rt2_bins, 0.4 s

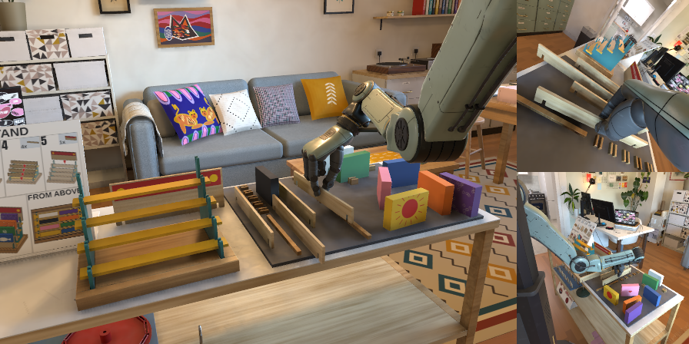R 343 -479 57, 7 3 -100, 88 47 7, 0, tips 19 47 149, 22 66 151, 8 53 77, -13 50 68. Base. Camera 277 491 469, 21 -91 -35, -98 -22 -4

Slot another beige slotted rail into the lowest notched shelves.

0 128 128 151 128 128 128 255 128 128 128 128 128 128 128 128 128 128 128 128 128 128 128
